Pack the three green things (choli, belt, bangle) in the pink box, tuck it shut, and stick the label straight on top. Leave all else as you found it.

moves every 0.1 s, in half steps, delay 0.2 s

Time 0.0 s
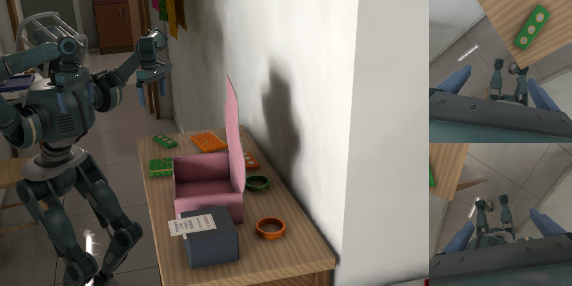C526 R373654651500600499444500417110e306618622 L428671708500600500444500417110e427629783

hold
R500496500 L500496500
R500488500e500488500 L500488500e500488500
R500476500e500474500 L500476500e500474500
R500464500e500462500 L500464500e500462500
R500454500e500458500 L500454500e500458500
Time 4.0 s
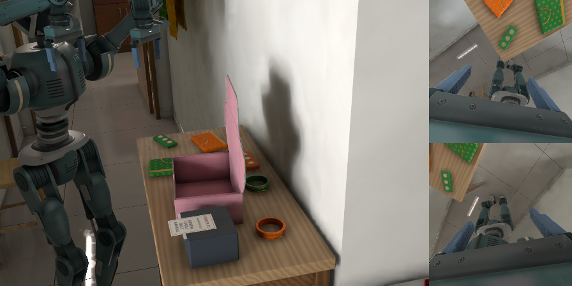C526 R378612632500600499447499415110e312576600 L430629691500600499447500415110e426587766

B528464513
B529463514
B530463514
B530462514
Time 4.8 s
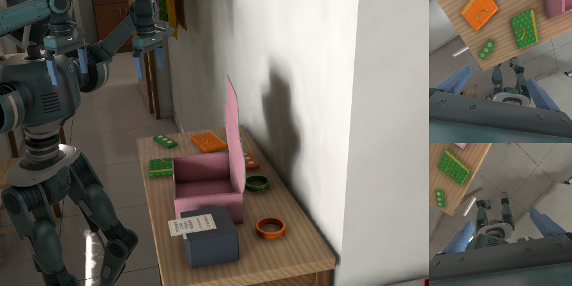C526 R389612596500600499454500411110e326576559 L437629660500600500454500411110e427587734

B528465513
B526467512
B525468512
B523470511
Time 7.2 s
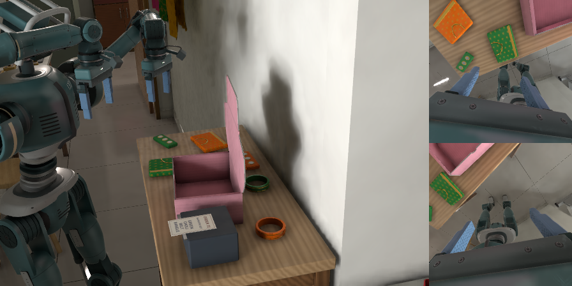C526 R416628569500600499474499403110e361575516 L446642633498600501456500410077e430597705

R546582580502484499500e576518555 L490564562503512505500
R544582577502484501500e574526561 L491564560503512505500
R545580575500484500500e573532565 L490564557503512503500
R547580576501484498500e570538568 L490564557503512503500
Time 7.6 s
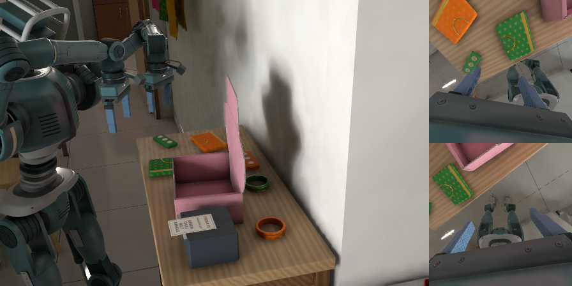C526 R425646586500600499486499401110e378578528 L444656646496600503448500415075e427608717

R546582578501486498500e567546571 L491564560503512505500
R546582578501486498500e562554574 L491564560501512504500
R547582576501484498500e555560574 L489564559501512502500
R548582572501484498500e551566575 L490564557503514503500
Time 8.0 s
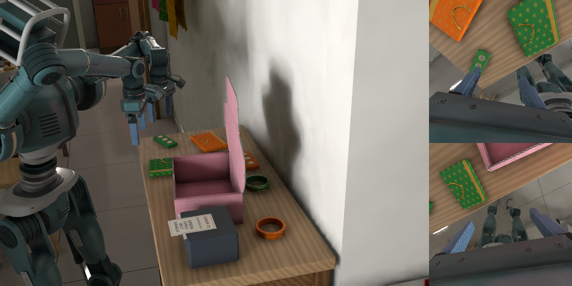C526 R435666605500600500499500400110e397589548 L442672661493600506439500421075e418625729

R551584569502486501500e549584568 L491564558503514503500
R555588560500490500500e549612554 L491564560503512503500
R556586550501494498500e542624541 L490560555503510503500e446540522
R538554528e522580523 L494536534501506502500
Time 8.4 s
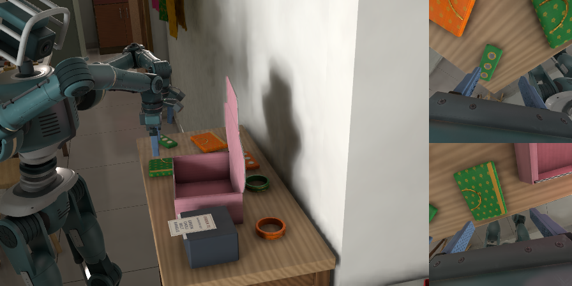C526 R444682619499600500510500400110e405602560 L440684672491599508432500426075e410635734

Re508528509
R503500497
hold
L502502501500500500489
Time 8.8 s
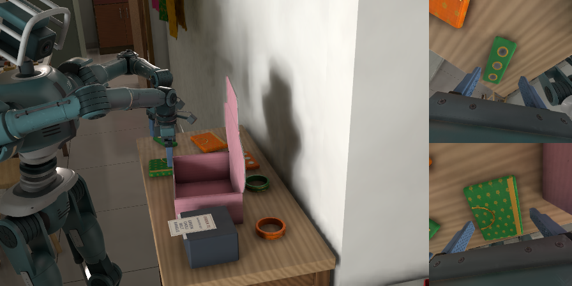C526 R451694626500600500513500401110e411619566 L439693680490599510429499430075e402640737

R500506506 L506504508
R497514512500498500500 L509508511
R495528511 L506520508
R499540504 L503532505
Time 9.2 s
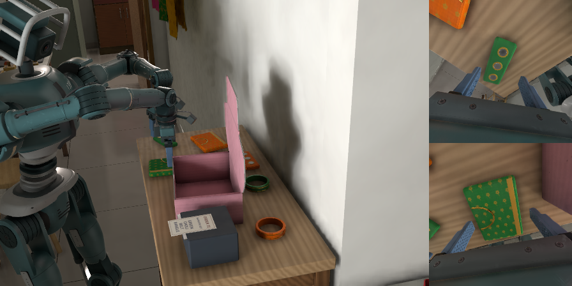C526 R451694626500600500512500401110e411619566 L439693680490599510429500430075e402640737

R500538500 L501530502
R500530500 L500524500
R500522500 L500518500
R501518498 L500514500
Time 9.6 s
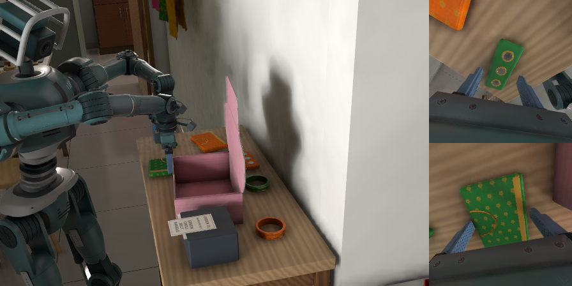C526 R451702628500600500513500401110e412624567 L440698682490599510429500430064e402640738

R501512498 L500510500
L501508498
hold
hold
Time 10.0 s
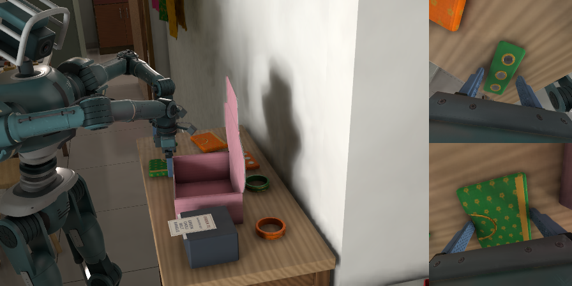C526 R451704628500600502513502401110e412628566 L440702682490599510429500430064e402640737

hold
L500502500
L500508500
L500510500
L502508501
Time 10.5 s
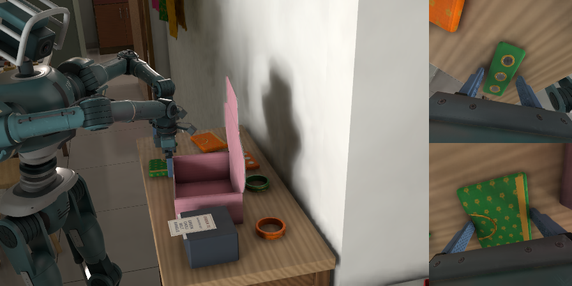C526 R451705628500600502513502401110e412628566 L440702682490599510429500430064e402640737

L502504501
hold
hold
R501506496496500501460e504534495 L502504501500500500460
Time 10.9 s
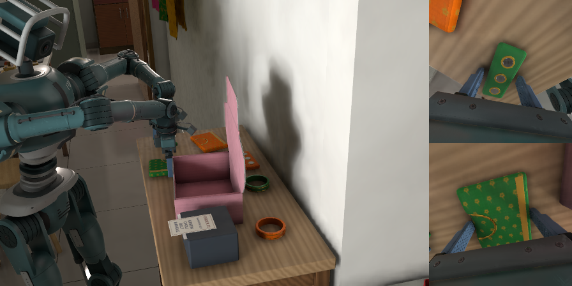C526 R451705628500600502513502401110e412628566 L440704682490599510429500430064e403640737

R501506496496500501460e504536495 L502504501500500500460
R501506496496502499460 L499502498499500502460
R499506496494500498490 L495502496499500502460
R500508494496500501490
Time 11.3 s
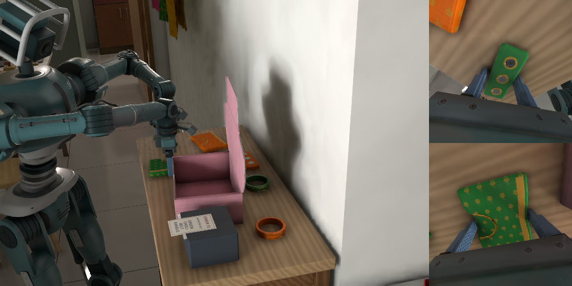C526 R451704629500600502513502401094e413632565 L441704682491599510429501429047e403640737

R500508494496500501490
R500508494496500499490
R502508492494500498490
R502508492496500501490
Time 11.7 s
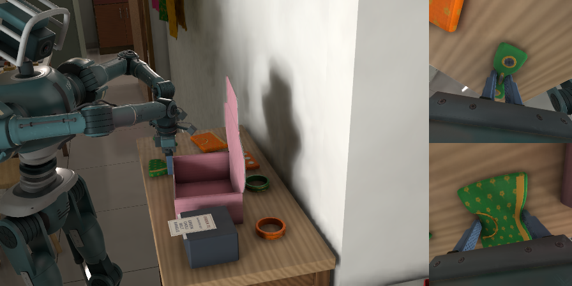C526 R450704629500600502513502401080e413632565 L441704682491599511429501429015e403640737

R500508492496500501490
R500508492496500499490 L499502498498502501497
R500508492494500498490
R502508492494500500490
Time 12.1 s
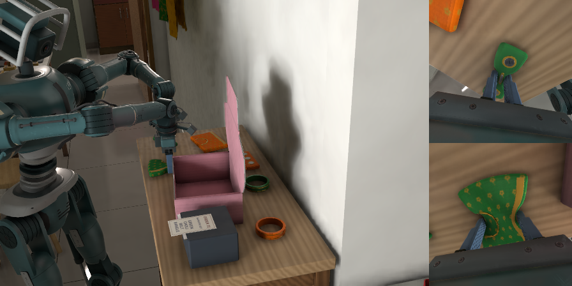C526 R451704629500600502513502401062e413632565 L441704682491599511429501429014e403640737

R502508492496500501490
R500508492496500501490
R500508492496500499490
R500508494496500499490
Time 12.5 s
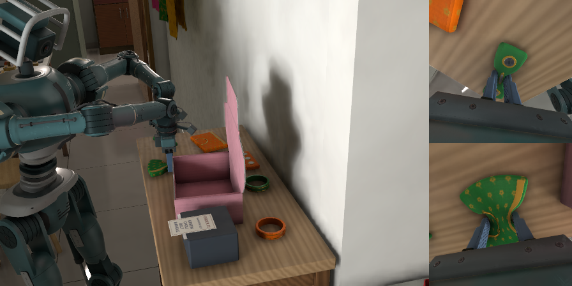C526 R451704629500600502513502401044e413632565 L440704682491599510429500430014e402640737

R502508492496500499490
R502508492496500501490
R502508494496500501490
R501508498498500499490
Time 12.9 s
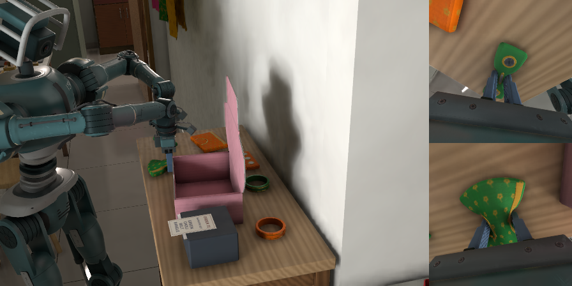C526 R451704628500600501513501401045e413632565 L440704682491599510429500430014e402640737

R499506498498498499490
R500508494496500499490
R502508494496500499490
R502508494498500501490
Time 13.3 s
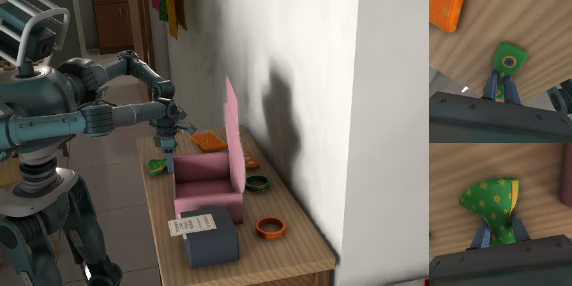C526 R450704629500600501513501401037e413632565 L440704682491599510429500430014e402640737

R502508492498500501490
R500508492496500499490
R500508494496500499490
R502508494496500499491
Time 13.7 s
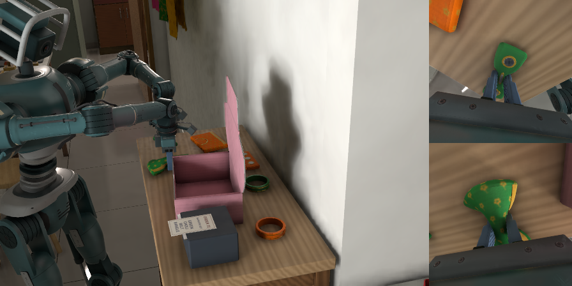C526 R451704629500600502513502401018e413632565 L440704682491599510429500430014e402640737

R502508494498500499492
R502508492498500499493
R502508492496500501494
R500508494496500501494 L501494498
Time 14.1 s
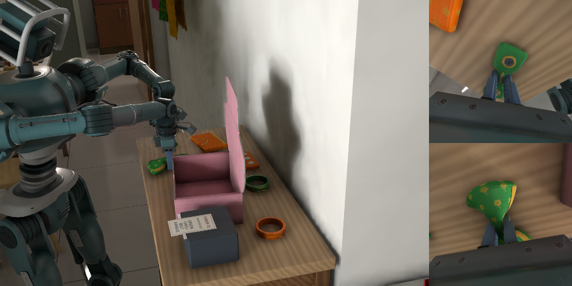C526 R451704629500600502513502401011e413632565 L440704682491599510429500430014e402640737

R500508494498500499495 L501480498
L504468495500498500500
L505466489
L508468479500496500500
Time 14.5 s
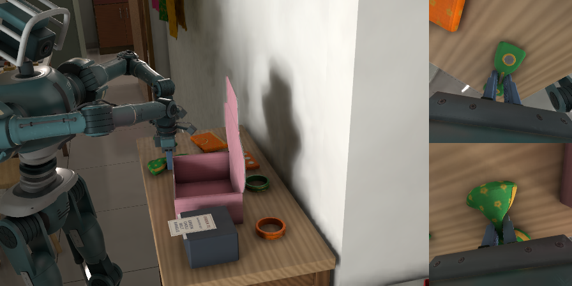C526 R451704629500600501512501401010e413632565 L440701682490599510429500430014e402640737

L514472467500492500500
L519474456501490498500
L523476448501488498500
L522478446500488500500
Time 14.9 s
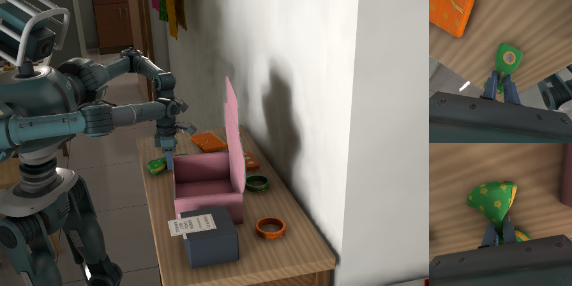C526 R450704629500600501513501401010e413632565 L442694676490599509432500427014e407638736

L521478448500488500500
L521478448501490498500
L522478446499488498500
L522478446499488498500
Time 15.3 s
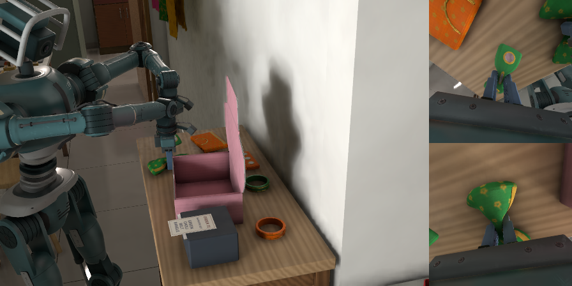C526 R451704629500600501513501401010e413632565 L447689665490599509439501421014e419630729

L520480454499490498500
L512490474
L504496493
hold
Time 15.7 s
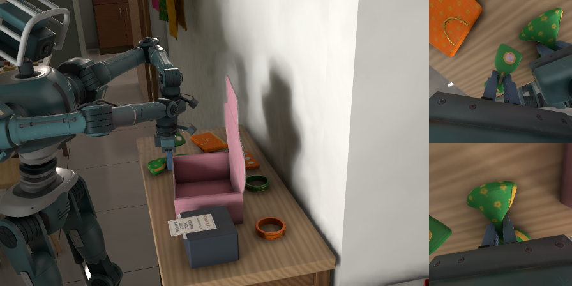C526 R451704629500600501513501401010e413632565 L451685654492599507445501417014e429624721

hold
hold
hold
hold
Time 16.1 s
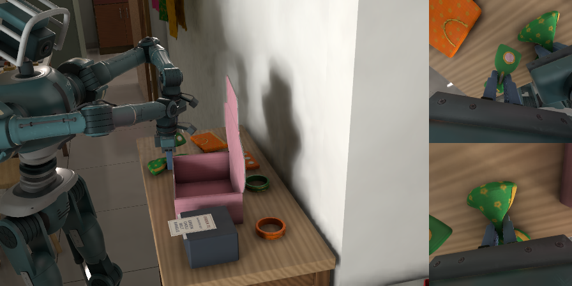C526 R451704629500600501513501401010e413632565 L451684654492599507445501417014e429624720

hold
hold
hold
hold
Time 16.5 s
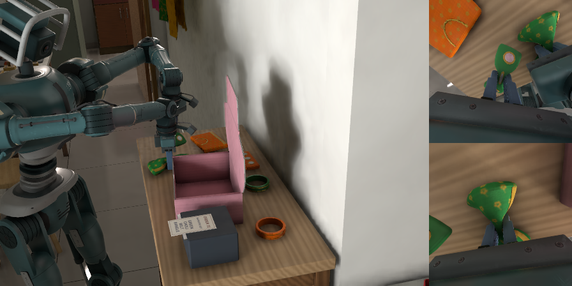C526 R451704629500600501513501401010e413632565 L451684654492599507445501417014e429624720

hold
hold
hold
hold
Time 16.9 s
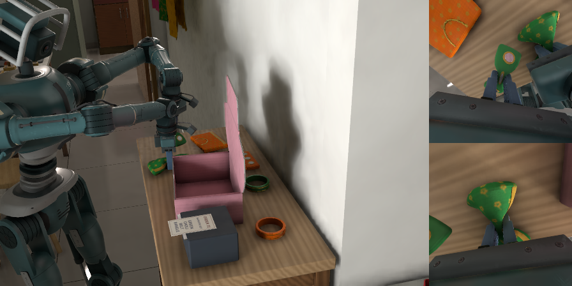C526 R451704629500600501513501401010e413632565 L451684654492599507445501417014e429624720

R502500494 L497480530
R502486494 L493460560
R504456493 L492458562
R512426489 L495466546
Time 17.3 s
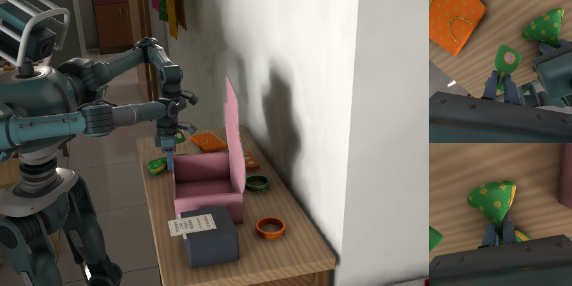C526 R451704628500600501512501401010e413632565 L451681658492599507445501417014e427625722

R523402478 L500478521
R532392468501498498500 L504488499
R538394461 L507492490
R539402457499500498500 L506492487
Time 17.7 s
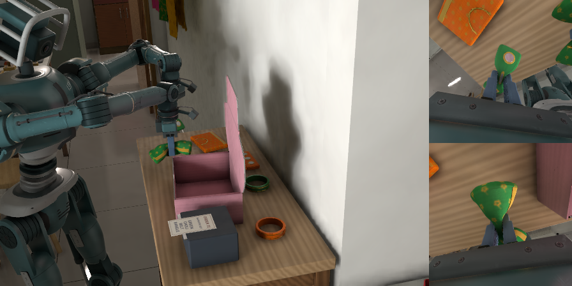C526 R454687624501600500513500401010e412624563 L450675666492599507445501417014e419628729

R540420447499500496500 L509492478500494500500
R543442431 L515494463501488498500
R546470413501502496500 L524494440501480498500
R547490401502502494500 L531494423499472496500
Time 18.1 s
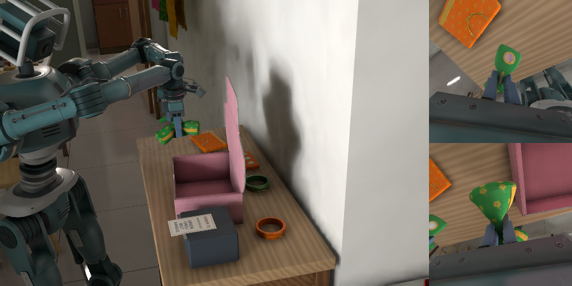C526 R463667614503600500513500401010e410615560 L452673662492599507448501415014e422626727

R548506393500500494500 L533494414499468496500e554460437
R549512389500500494500 L533494414499468496500e549458433
R549516387500500494500 L533494414498468493500
R549518389500500494500 L533494416498468493500
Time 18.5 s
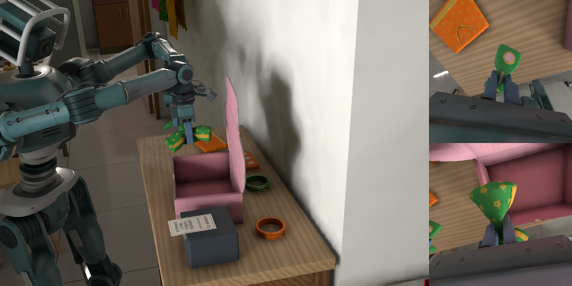C526 R474666592507600500513500401010e410615549 L458672645493600505466502406014e433619715

R544526398500500494500 L533494416497468495500
R539536409500500494500 L533494416497468495500
R532548426500500494500 L531496423499470496500
R525560443499502496500 L525496436499476496500
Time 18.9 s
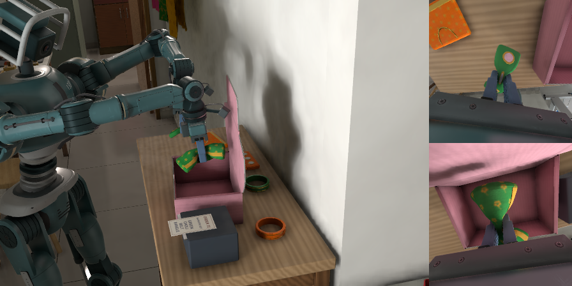C526 R484671569511599501513499401010e409619539 L466671627495600502490502401014e442613699

R513570468 L515498463499486498500
R505576489 L505498489
R502578499
R500576500
